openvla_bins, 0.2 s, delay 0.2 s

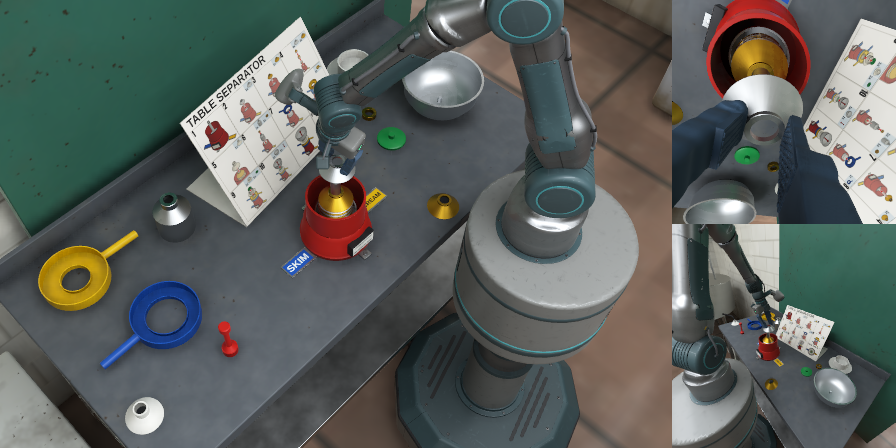R -11 -140 1540, -6 30 95, -83 -55 12, 32. Base. Camera 1442, 0 -57 -82

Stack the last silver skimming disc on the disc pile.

128 130 130 128 128 128 79 128 128 128
